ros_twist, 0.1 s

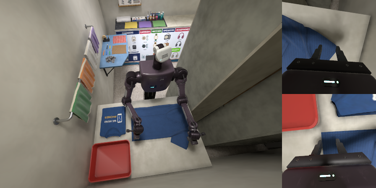R 489 -264 102, 4 -26 -96, -100 1 -5, 46. L 603 278 127, 9 23 -97, 100 0 9, 46. Base. Camera 682 -200 1212, -52 5 -85, 12 99 -2

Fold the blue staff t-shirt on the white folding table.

right_twist: {linear: {x: 0.026, y: -0.022, z: -0.080}, angular: {x: 0.00, y: 0.07, z: -0.01}}
right_gripper: {position: 0.046}
left_twist: {linear: {x: 0.055, y: -0.047, z: -0.121}, angular: {x: -0.20, y: 0.12, z: -0.04}}
left_gripper: {position: 0.046}
cmd_vel: {linear: {x: 0.000, y: 0.000}, angular: {z: 0.00}}
